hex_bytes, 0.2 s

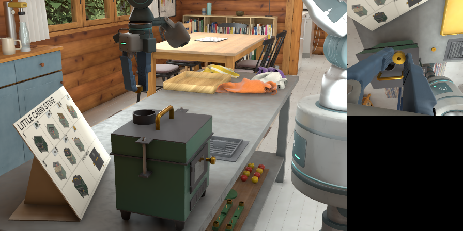R -89 272 1180, 0 100 -1, 69 1 73, 28. Base. Camera 590, 0 29 96, 100 0 0

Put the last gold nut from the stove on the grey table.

A4D9CBA107FF80699EFD4800800800
